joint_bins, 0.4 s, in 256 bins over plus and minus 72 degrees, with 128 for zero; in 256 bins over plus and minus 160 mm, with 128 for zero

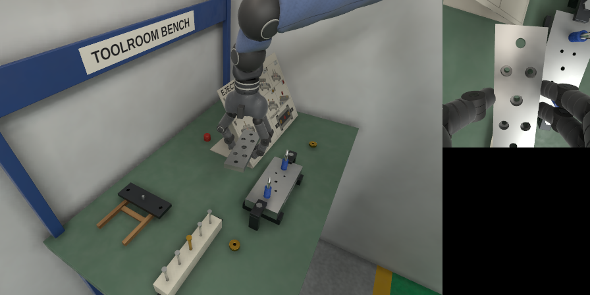R joints 125 36 -122 106 -73 24 -42, 752 -225 181, -1 0 -100, -95 -31 1, 49, tips 0 -36 176, 15 36 178, -15 36 178. Torso joints 633. Base. Camera 419 265 655, 50 -59 -63, -77 -64 -1

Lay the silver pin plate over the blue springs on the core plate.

131 137 124 135 128 125 139 58 128 128 128 128 128 128 128 128 128 128 128 128 128
